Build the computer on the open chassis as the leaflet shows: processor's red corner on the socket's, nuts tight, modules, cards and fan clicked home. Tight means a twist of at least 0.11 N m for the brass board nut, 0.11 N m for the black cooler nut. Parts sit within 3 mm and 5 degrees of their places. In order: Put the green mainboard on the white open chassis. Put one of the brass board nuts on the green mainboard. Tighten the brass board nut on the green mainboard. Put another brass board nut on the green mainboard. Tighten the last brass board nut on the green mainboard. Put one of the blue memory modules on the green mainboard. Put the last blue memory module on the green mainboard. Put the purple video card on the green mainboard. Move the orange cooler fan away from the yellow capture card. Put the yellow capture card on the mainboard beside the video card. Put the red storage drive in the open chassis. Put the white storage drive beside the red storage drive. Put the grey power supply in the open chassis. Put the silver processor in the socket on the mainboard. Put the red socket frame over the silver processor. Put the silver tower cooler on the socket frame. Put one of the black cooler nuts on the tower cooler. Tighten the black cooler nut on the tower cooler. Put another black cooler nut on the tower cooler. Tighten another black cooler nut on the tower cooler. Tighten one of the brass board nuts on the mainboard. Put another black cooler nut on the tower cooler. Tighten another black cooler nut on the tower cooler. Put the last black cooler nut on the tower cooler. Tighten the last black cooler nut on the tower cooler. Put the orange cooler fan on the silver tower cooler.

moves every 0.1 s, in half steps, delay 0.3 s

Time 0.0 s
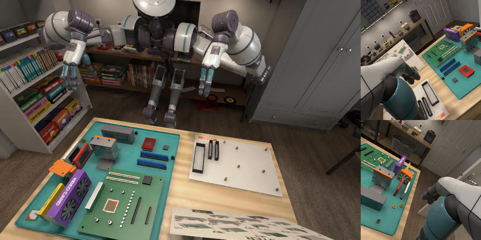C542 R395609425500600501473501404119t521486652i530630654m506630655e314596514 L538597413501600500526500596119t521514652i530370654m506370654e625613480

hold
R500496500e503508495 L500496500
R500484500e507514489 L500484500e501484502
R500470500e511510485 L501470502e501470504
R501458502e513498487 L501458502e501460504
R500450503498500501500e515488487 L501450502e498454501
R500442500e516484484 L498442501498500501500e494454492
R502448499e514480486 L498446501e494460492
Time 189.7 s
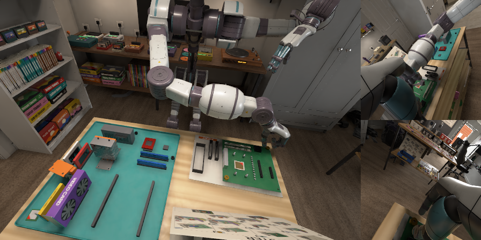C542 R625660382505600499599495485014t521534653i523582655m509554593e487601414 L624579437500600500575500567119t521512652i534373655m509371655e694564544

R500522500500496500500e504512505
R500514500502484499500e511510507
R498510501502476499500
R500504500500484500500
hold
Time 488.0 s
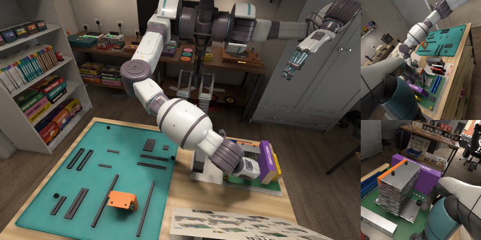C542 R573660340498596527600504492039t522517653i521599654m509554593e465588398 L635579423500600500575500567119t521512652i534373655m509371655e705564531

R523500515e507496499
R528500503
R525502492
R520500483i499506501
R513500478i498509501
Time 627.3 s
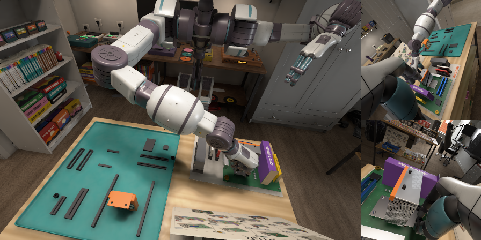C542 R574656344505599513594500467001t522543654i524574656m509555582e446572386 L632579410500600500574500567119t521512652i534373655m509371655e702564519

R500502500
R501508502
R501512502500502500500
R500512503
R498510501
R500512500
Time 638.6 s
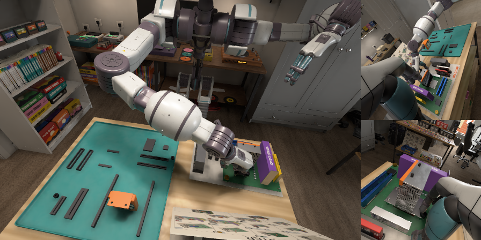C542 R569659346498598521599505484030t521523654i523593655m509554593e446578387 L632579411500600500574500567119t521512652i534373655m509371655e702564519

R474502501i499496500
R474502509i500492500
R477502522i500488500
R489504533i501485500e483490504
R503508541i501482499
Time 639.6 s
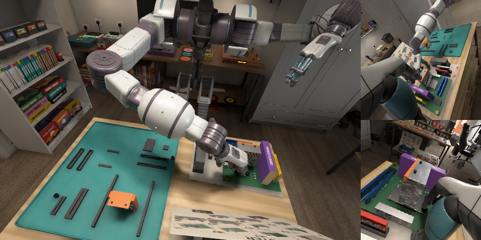C542 R565658349500598520598503481035t521523654i520603655m509554593e440577389 L632579410500600500574500567119t521512652i534373655m509371655e702564519

R505500481i498512502
R499500480i497519503
R496504477i496522503e506496498
R493508480i495524503
R491508486i495525502
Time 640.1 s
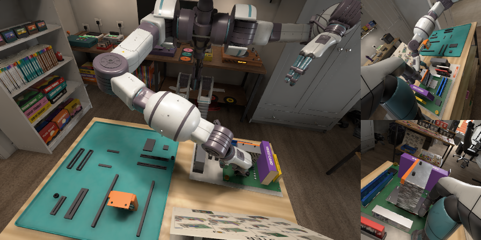C542 R568659347498598522599505484022t521523654i525577652m509554593e445579388 L632579411500600500574500567119t521512652i534373655m509371655e702564519

R485510492i495526502
R481510495i495527501
R481510505i495525501
R487510519i496522500
R497510531i497516499
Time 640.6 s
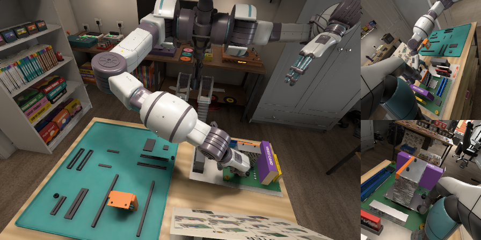C542 R564658344499598522599505484028t521523654i522588654m509554593e444579388 L632579411500600500574500567119t521512652i534373655m509371655e702564519

R514512538i497512499
R520510533i497510499
R517504517i497510500e510492494
hold
Ri499503500
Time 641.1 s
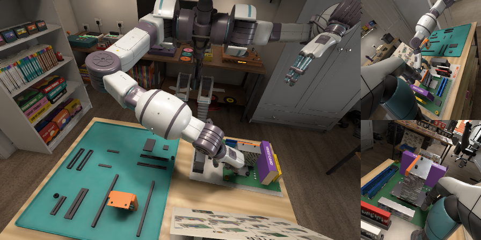C542 R562659349499598521598505482033t521523654i521598655m509554593e439578390 L632579411500600500574500567119t521512652i534373655m509371655e702564519

Ri499499499
Ri499496499
Ri499495499
Ri500494500
Ri500494500
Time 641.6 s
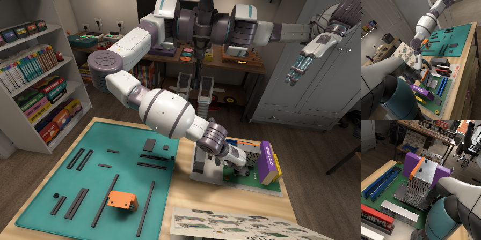C542 R564660351498598522599505484035t521523654i520603655m509554593e441578389 L632579411500600500574500567119t521512652i534373655m509371655e702564519

Ri500494500
Ri500495500
R509502498i500497500
R520500496
R525500492
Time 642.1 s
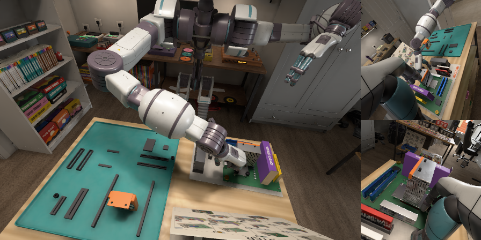C542 R563660350498598522598506483031t521523654i521594655m509554593e440577389 L632579410500600500574500567119t521512652i534373655m509371655e702564519

R520500486
R511502483i499505500
R505502478i498508501
R499504474i497510501
R492508475i496510501
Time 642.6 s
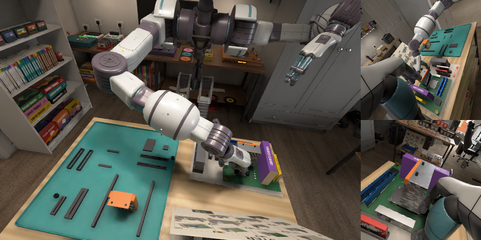C542 R568659349498598522599506484027t521523654i523586654m509554593e444578388 L632579411500600500574500567119t521512652i534373655m509371655e702564519

R486510480i497506500
R483510489
R478508495i498500500e490494503
R474506503i499496500e483492504
R475504513i500492500
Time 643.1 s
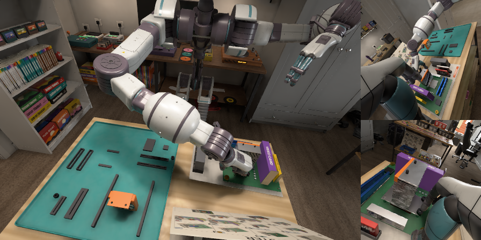C542 R567659344499598521599505484033t521523654i521599655m509554593e446580387 L632579410500600500574500567119t521512652i534373655m509371655e702564519

R479506525i500490499
R491506536i500487499
R507506543i501483499
R522506542i502478499
R532506538i503476498
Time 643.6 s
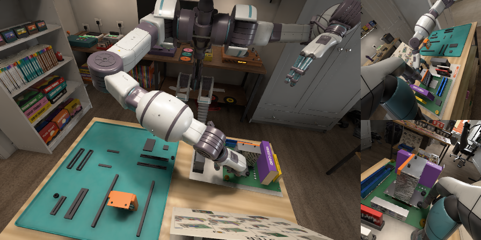C542 R562659344500598520598504481037t521523654i520607655m509554593e440578389 L632579410500600500574500567119t521512652i534373655m509371655e702564519

R529510525i503474498e534508490
R514512498i502478497
R507506481i500494500
R502504480i499508502
R496502480i497515503
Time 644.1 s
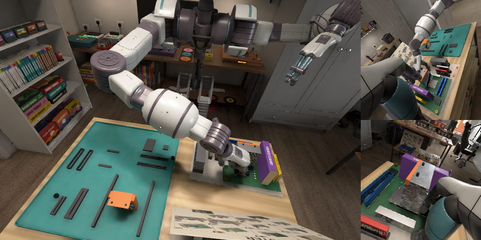C542 R568659349499598521598505482026t521523654i523585653m509554593e443578388 L633579411500600499574501567119t521512652i534373655m509371655e702564519

R495504481i496520503
R493506485i496521503
R491508489i496522502
R486508493i496523502
R480510498i496524501
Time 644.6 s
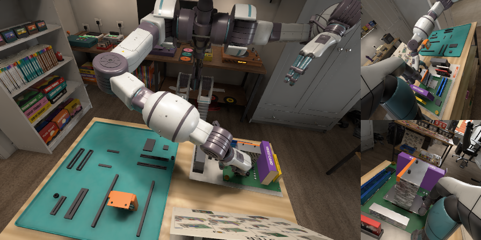C542 R566659345498598522599505484024t521523654i523582653m509554593e445579388 L632579411500600500574500567119t521512652i534373655m509371655e702564519

R481510508i496522501
R484510521i497519500e483494504
R500510531e488490502
R515508537i498510500e500492497
R526506525i498508500
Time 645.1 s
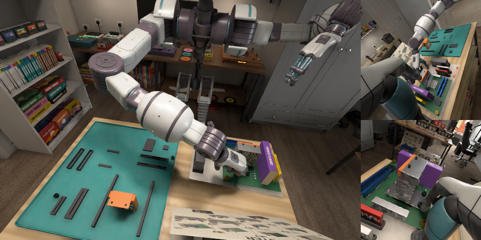C542 R562659345499598521598505483032t521523654i521598655m509554593e441579389 L632579410500600500574500567119t521512652i534373655m509371655e702564519

R535504507
R532504491i498508500
R523502481i499504499
R511502483i500494500
R503500485i501490500
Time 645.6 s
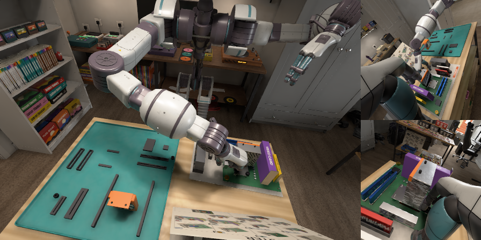C542 R566660350498598521598505484035t521523654i520603655m509554593e441578389 L632579411500600500574500567119t521512652i534373655m509371655e702564519

R500498487i501490500
R494500487i501491500
R488502486i501490499
R483502489i501489499
R475502495i501488499e485494504
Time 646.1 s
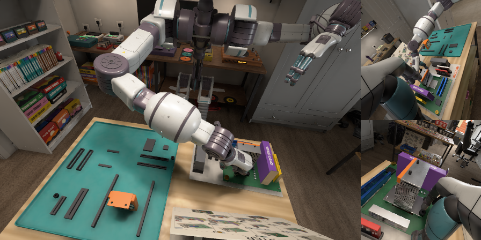C542 R568660346498598522598505484034t521523654i521600655m509554593e446579387 L632579411500600500574500567119t521512652i534373655m509371655e702564519

R470504502i501488499e480492507
R470506514i502487499
R479508528i501489499
R496500532i500498500
R512498529i499505501
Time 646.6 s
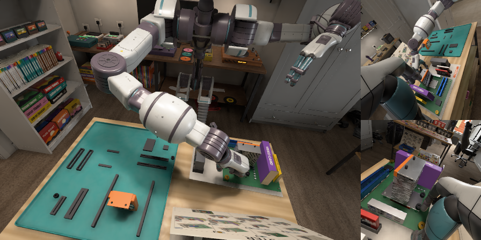C542 R563659343499598521598505483030t521523654i522592655m509554593e443578388 L632579410500600500574500567119t521512652i534373655m509371655e702564519

R520502517i499507501
R527502504
R525500492
R520500486e524498491
R512500480i499505500
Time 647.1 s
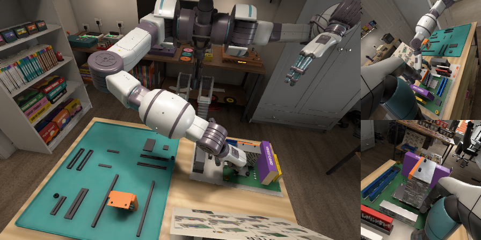C542 R564660350498598521598506483029t521523654i522592655m509554593e441578389 L632579411500600500574500567119t521512652i534373655m509371655e702564519

R505500478i498507500
R498502476i497508500
R492506475i496507500
R486510480
R483510489
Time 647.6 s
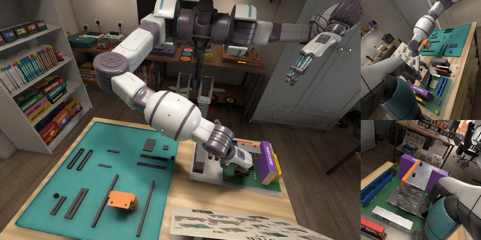C542 R569659347498598522599505484029t521523654i523592655m509554593e446579387 L632579411500600499574500567119t521512652i534373655m509371655e702564519

R478508495
R473506502i499496500
R477506504i499493500
Ri500491500
Ri500489500
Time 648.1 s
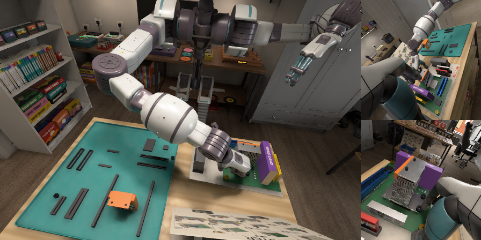C542 R565659344499598521598505483034t521523654i520601655m509554593e444580388 L632579410500600500574500567119t521512652i534373655m509371655e702564519

Ri500490499
hold
R496500511
R491500523e485488504
R496500529i499500500
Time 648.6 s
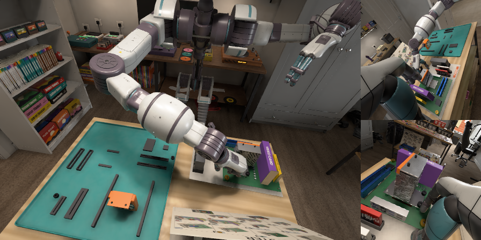C542 R563660344499598521598505483029t521523654i522591655m509554593e442580389 L632579410500600500574500567119t521512652i534373655m509371655e702564519

R507498528i499503500
R520502517
R529500504
R526500491i500501500
R520502486
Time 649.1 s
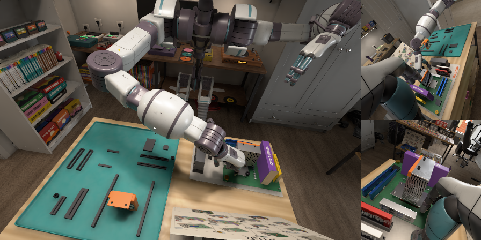C542 R563660350498598521598506483029t521523654i522591654m509554593e440578389 L632579411500600500574500567119t521512652i534373655m509371655e702564519

R510500481i499503501
R503502479i498505501
R496504477i497506501e507496496
R492508478
R485508482
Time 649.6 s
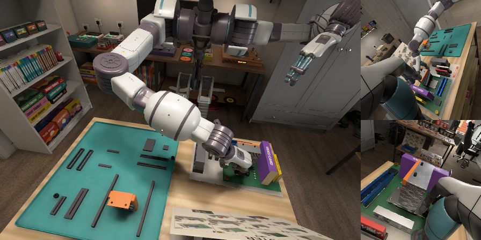C542 R568659348498598522599505484029t521523654i523590654m509554593e445579388 L632579411500600500574500567119t521512652i534373655m509371655e702564519

R483510489i498502500
R476508494i499499500
R472510500
R473508512i500495500
R478510524i500491499
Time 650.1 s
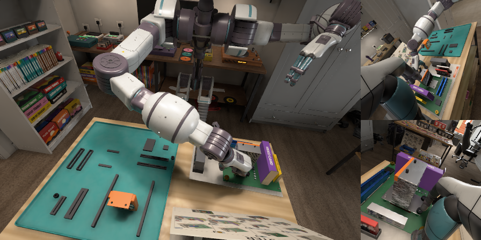C542 R566659344499598521599504483033t521523654i521598655m509554593e445579388 L632579411500600500574500567119t521512652i534373655m509371655e702564519

R490510535i501486499
R503510541i502481499
R516510538i502475499e515494493
R520510515i503474498
R517510496i503476498
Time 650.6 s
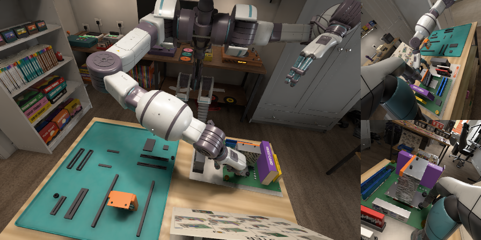C542 R563659346501598520598503481039t521523654i519609654m509554593e439578390 L632579410500600500574500567119t521512652i534373655m509371655e702564519

R517502483i500499500
R511500483i499508502
R505498481i497514502
R499498477i496517502
R495500473i495519502
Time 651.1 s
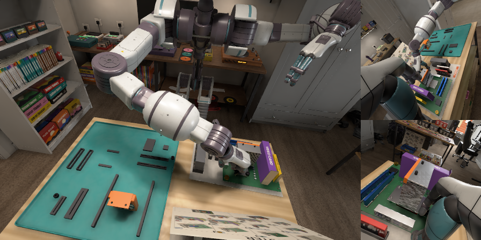C542 R568660349498598522598506484023t521523654i524579652m509554593e444579388 L632579410500600500574500567119t521512652i534373655m509371655e702564519

R491502471i494520502
R484506472i494519501
R475508479i494510499
R473510496i497504499
R473504512i498496500e478490505
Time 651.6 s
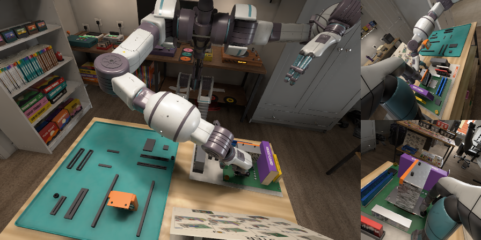C542 R567658346498598522599505485032t521523654i522597655m509554593e446580388 L632579411500600499574500567119t521512652i534373655m509371655e702564519

R479502525i499490500
R491504533i500483501
R504510536i500481500
R514510523i501477500
R520510509i502475499
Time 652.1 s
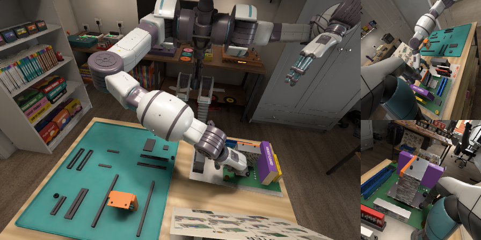C542 R563659346500598521598504483040t521523654i519611654m509554593e441578389 L632579411500600500574500567119t521512652i534373655m509371655e702564519

R520504493
R520500486i499500500
R513500484i499506501e520496493
R505500481i498511501
R499500477i497514501
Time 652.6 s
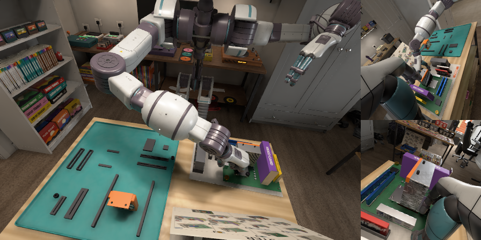C542 R567660349498598522598505483026t521523654i523585654m509554593e443579388 L632579410500600500574500567119t521512652i534373655m509371655e702564519

R494504474i496515501
R488504473i495516501
R483506473i495516501
R477506475
R471512490i495506500
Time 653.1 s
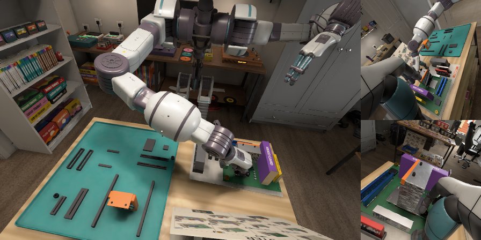C542 R568659347498597522599505485028t521523654i525588654m509554593e446579387 L632579411500600499574500567119t521512652i534373655m509371655e702564519

R472512507i496501500
R477510522i497497500
R492510530i499490500e486486502
R505510535i500483500
R506510526i501479500
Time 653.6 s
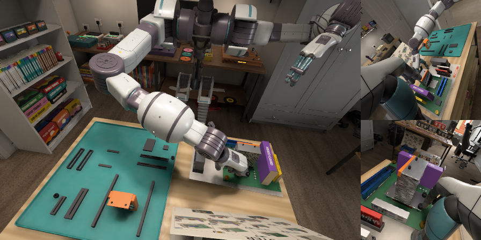C542 R563659345500598521599504483038t521523654i519609655m509554593e442580389 L632579410500600500574500567119t521512652i534373655m509371655e702564519

R500510516i501476499
Ri501484499
Ri500498500
Ri499504501
hold
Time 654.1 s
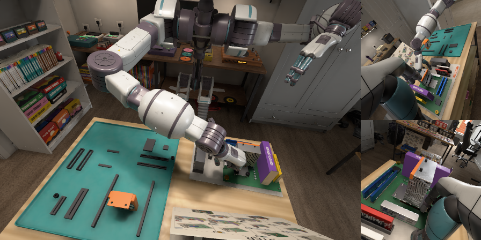C542 R563660350499598521598505483029t521523654i522590654m509554593e440578389 L632579411500600500574500567119t521512652i534373655m509371655e702564519

hold
R504500502
hold
hold
hold
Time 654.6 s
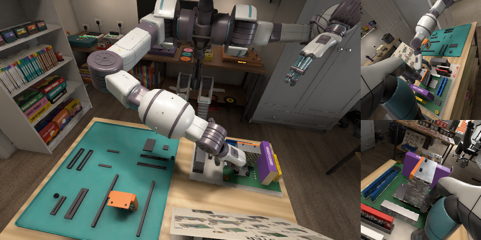C542 R563660350498598521598506483030t521523654i522592655m509554593e440578389 L632579411500600500574500567119t521512652i534373655m509371655e702564519

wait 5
R510500494
R522500489
R524500485
R517500483i500503500
R510500478500500500500
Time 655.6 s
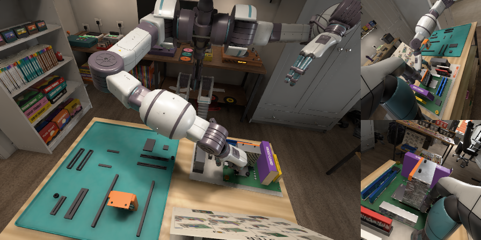C542 R565660350498598521598505483030t521523654i522592655m509554593e441578389 L632579411500600500574500567119t521512652i534373655m509371655e702564519

R505500475i497510500
R497504474i496513501
R489506475i496511500
R486508483i497506500
R482506491e493494501
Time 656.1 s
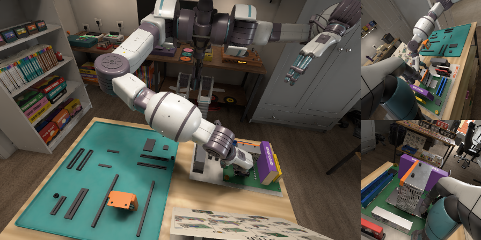C542 R569659347498598522599505485029t521523654i524591654m509554593e447580387 L632579411500600500574500567119t521512652i534373655m509371655e702564519

R477502498i499499500
R473500505i499495500
R477502516i499493500
R483504527i500490500
R497508537i500487499
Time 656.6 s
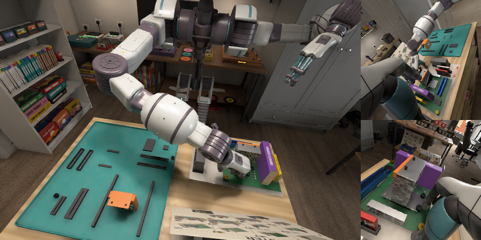C542 R565659343498598522598505483035t521523654i520603655m509554593e445579388 L632579410500600500574500567119t521512652i534373655m509371655e702564519

R512508542i501482499
R525508539i502478499e519500495
R532508536i502477499e531504490
R523510515i502476498
R512510493i502481497
